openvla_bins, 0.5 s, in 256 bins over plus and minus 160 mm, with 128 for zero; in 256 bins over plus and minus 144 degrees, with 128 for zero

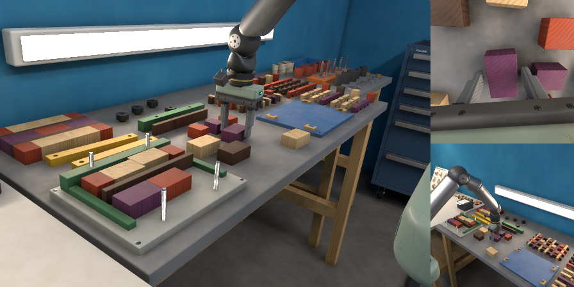R 53 -37 946, -7 92 38, -86 -25 45, 58. Base. Camera 351, 7 -92 -38

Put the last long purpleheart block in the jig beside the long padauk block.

127 125 127 128 128 128 76 128 128 128
